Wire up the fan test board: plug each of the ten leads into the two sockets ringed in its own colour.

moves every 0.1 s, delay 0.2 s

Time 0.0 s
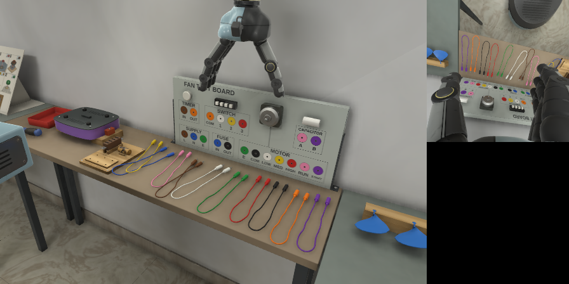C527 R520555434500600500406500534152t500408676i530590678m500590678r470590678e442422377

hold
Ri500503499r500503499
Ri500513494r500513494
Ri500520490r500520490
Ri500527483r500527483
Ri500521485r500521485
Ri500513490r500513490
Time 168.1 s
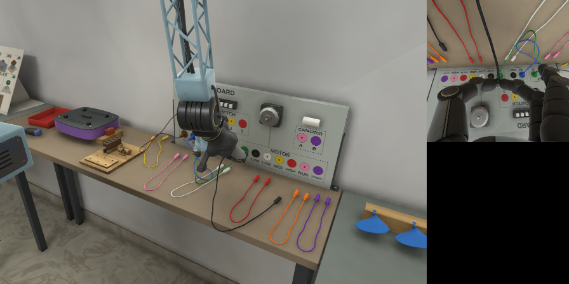C527 R512618457526573563413490549005t500485658i530590678m500513662r470590678e472454400

R491529548500501501500r500503499e500529535
R498525547500501501500t500512492i500503499m500480487r500502499
R504520544t500514490m500477484r500501499
R509512539500501500500t500516489m500474481
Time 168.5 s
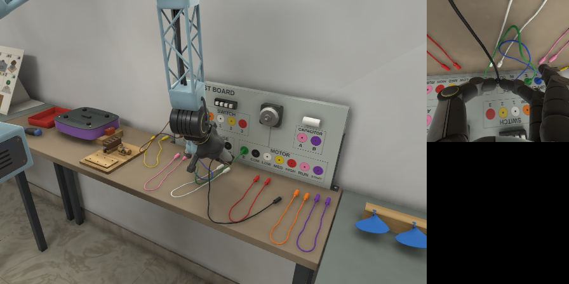C527 R505631476525574562414487549005t500485658i530593677m500513662r470593677e472466415

R512506533t500518488m500471479
R514501528t500520487m500467475r500501500
R512500522
R506499512t500518489i500499500m500470478r500499501
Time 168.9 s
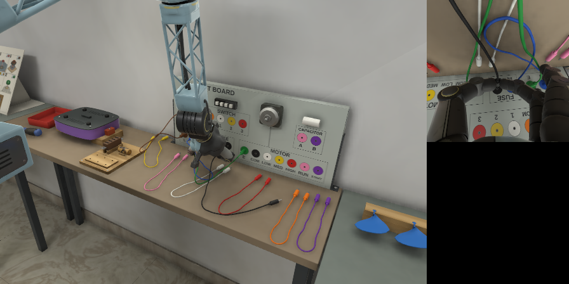C527 R508637492525574562415487550005t500485658i530594677m500513662r470594676e471474424

Rt500515491i500495502m500474482r500495502
Rt500512493i500495502m500478486r500495502
R501500499t500514491i500498501m500476483r500498500
Rt500515491i500501500m500475483r500501499
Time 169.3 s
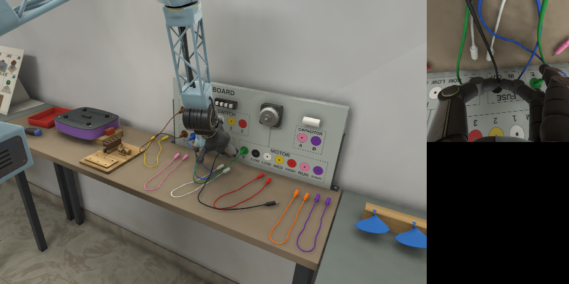C527 R511637498525574562414487550005t500485658i530593677m500513662r470593677e471475425

Rt500511493i500501500m500480487r500501500
Rt500510494i500501500m500481489r500502500
Ri500501499r500502500
Rr500502499
R500500500
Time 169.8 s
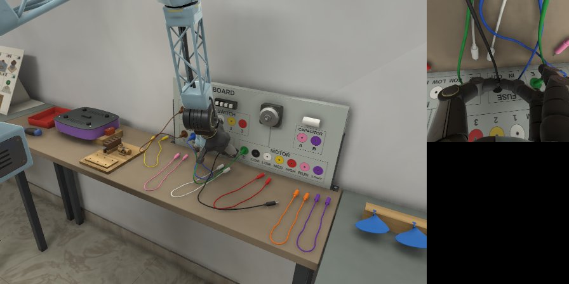C527 R511637498525574562414487550005t500485659i530593677m500513662r470592677e471476425

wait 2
R502500501500499500500
R505499503499498500500
R506499504
R505499506500499500500t500512493i500501500m500480487
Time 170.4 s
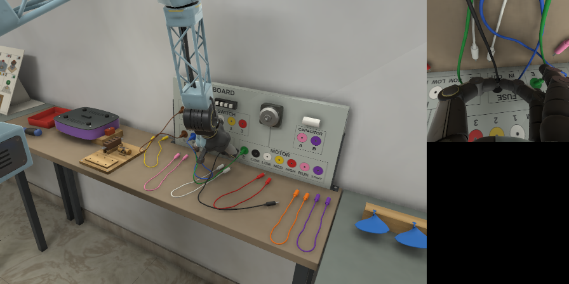C527 R511637498525574562414487549005t500485659i530594676m500513662r470594677e471476425

R503500506t500514492m500477485r500501500
R503499505500499500500t500516490m500474482
R501499503500497500500t500513492i500498501m500478485r500498501
R500499501501496500500t500511493m500481488
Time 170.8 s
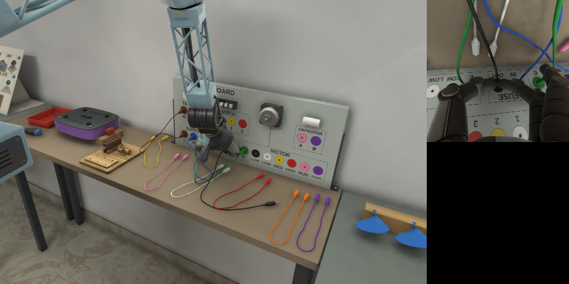C527 R513637500524575562413487548005t500485659i530595676m500513662r470595676e472477424

R500500501501496500500i500499500r500499500
R500500501501496500500
R500500502i500501499r500501499
R501500503500498500500t500514492m500477485
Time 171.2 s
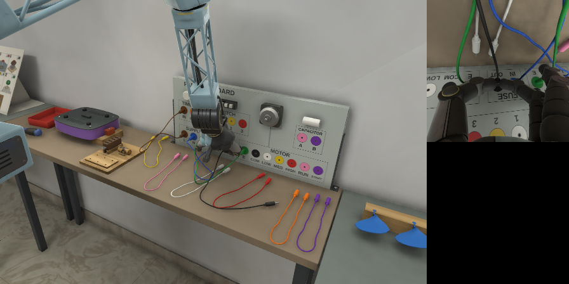C527 R514637501521574564411487544004t500485659i530593677m500513662r470593677e475477421

R501500505t500516490i500501500m500474482
R502500506t500517489m500472480r500501500
R502500505t500519487m500469477
Rt500521485m500467474
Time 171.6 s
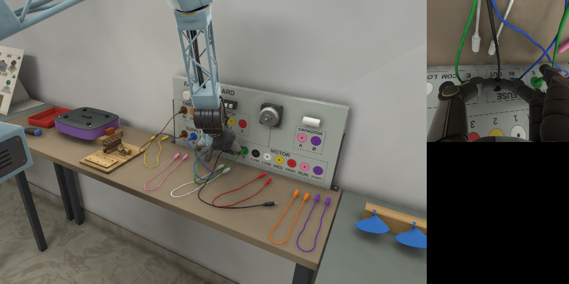C527 R514636502519574564410487542004t500485659i530594676m500513662r470594676e476478420

hold
hold
Rt500518488m500471479
Rt500508496m500486493
R500500501t500499500m500499500e503501496
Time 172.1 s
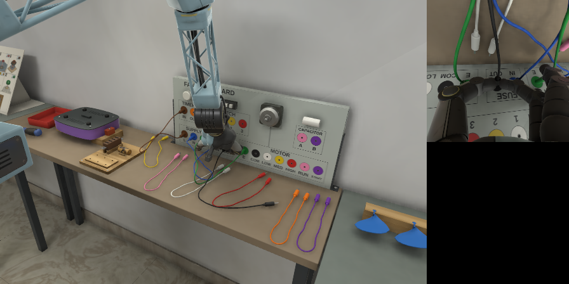C527 R514637502519574564410487541004t500485659i530594676m500512662r470595676e476478420

Rm500501500e503501496
Rt500499500
Rt500498500m500502500
Rt500497500m500503500
Rt500494500i500507497m500506500r500506497
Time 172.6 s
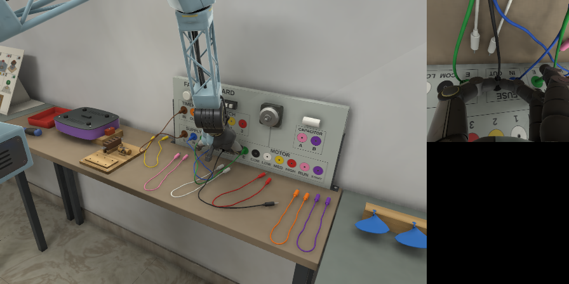C527 R514636503519574564410487541005t500484659i530594676m500513662r470595676e477478419

Rt500496499i500517491m500505499r500515492
Ri500517490r500521488
Ri500518488r500516489
Ri500520485m500500499r500514489
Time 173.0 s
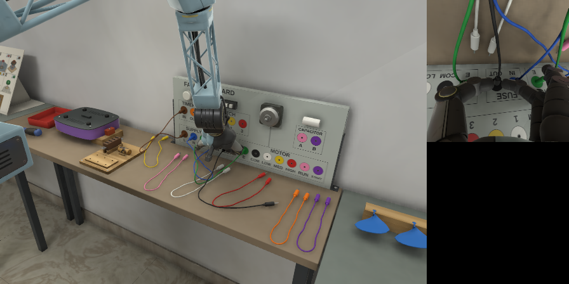C527 R514637503519574564410487541015t500480659i530601673m500518662r470601673e477479419

Ri500521483r500510492
Ri500517484
R500500499i500511488
R499501498i500508492r500501499
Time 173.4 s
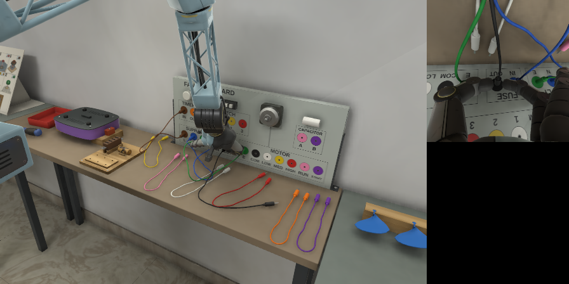C527 R514637502519574564410487542016t500479658i530623659m500519660r470621660e477479419

R498501496500499500500i500507492
R496502495500498500500i500504495
R495502495499498501500i500500499
R495505496499498501500i500501499
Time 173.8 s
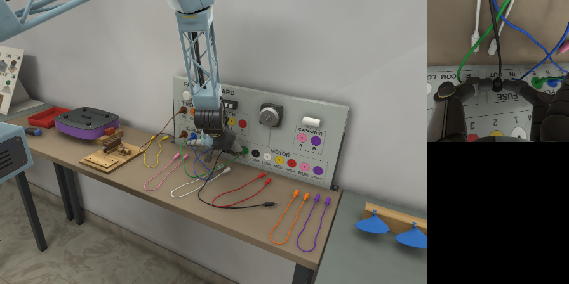C527 R514637502519574564410487541016t500479658i530632650m500518660r470624657e477479419

R496506498t500501500i500499500m500499500
R498507499t500505500i500498502m500495500
Ri500497503
R500501500t500505500m500495500
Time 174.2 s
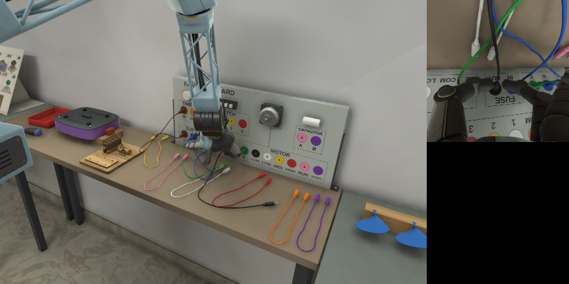C527 R512639500517575564409487539016t500479658i530628654m500518660r470625657e478479418

Rt500504500m500494500
Rt500504500m500495500
R500500501t500504500m500494500
R501499502t500501499m500497498
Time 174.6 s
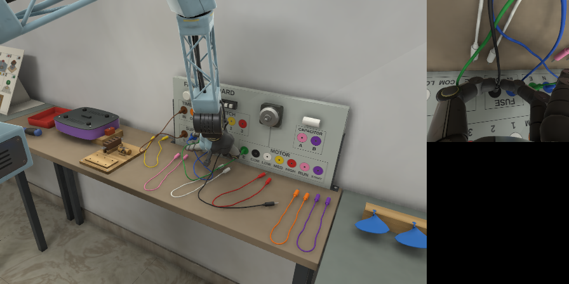C527 R512640500517575564409487539003t500485658i530625657m500512661r470625657e478480419

R501498503t500506496i500497502m500490494r500495504
R502498504t500510494i500493506m500484490r500493506
R502499505t500511493i500491508m500482489r500492506
R503499507i500493506m500483490r500492506
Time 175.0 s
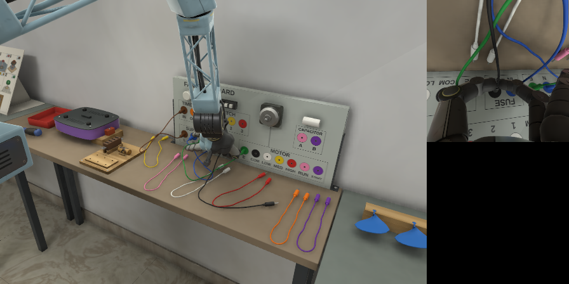C527 R512640500517575564409487539001t500486658i530623658m500510660r470624658e478480419

R503500508i500494504r500492506
R502499508t500510494i500495504r500492505
R503499510i500497502r500492505
R504499510r500492505
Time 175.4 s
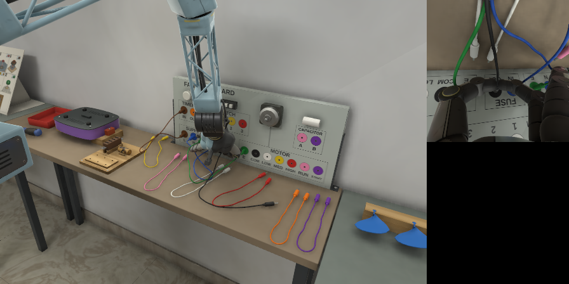C527 R513640501517575564409487539000t500486657i530611668m500509659r470614666e479481419

R504500510r500492505
R504500509i500498501r500492505
R503500510r500492504
R503501510i500497502
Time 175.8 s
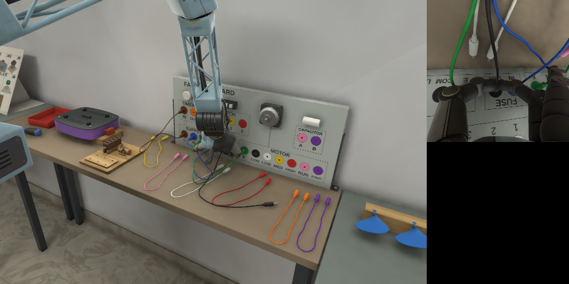C527 R513640503517575564409487539000t500487656i530608670m500509658r470604672e479481419

Ri500496502m500484492
R503500510
hold
Rt500510496i500497502r500499500
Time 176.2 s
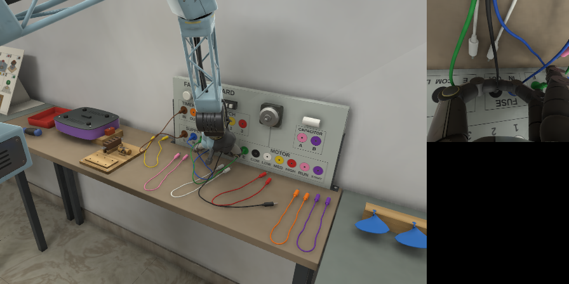C527 R513640503517575564409487539000t500487656i530604672m500509658r470596676e479482419

R503500509t500509496i500498501m500485493r500501500
R502500507t500504499i500507496m500493497r500511494
R501500505t500497501i500517488m500504501r500523486
R500499503t500493502i500517488m500509502r500523485
R499499501t500493502i500512491m500510502r500518487
R498499498t500494502i500510491m500510503
